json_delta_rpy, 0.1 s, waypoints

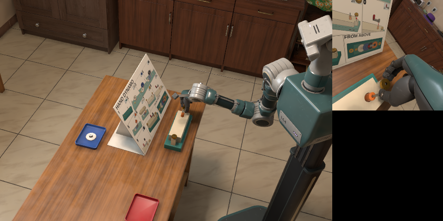R 261 -511 91, 1 -1 -100, -18 -98 1, 26, tips 15 26 124, 23 68 126, 6 67 126, -10 40 66, -21 39 59. Base. Camera 969 752 1481, -31 -64 -70, -92 38 6

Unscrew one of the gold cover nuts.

{"arm": {"position": {"x": -0.5, "y": 1.0, "z": -0.5}, "rotation": {"roll": 0.1, "pitch": 0.2, "yaw": 0.3}, "grip": 0.05, "thumb": {"thumb_x": 0.0, "thumb_y": 5.0, "thumb_z": 0.0}, "index": {"index_x": 0.0, "index_y": -7.1, "index_z": 0.1}, "middle": {"middle_x": 0.0, "middle_y": -7.1, "middle_z": 0.1}, "ring": {"ring_x": -0.1, "ring_y": 0.0, "ring_z": 0.2}, "little": {"little_x": 0.1, "little_y": 0.0, "little_z": 0.4}}, "base": {"forward": 0.0, "left": 0.1, "turn_left": 0.0}}
